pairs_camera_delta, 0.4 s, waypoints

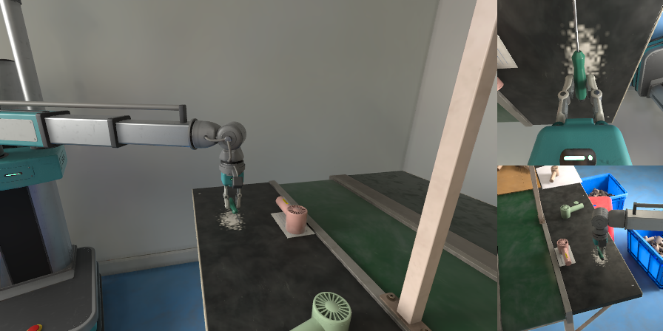R -46 108 696, -1 95 30, -97 7 -24, 17. Camera 1112, 1 -95 -31

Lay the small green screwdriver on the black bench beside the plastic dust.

position x=+1 y=-30 z=+94 rotation rx=+0.2 ry=+0.0 rz=+0.0 grip=-10
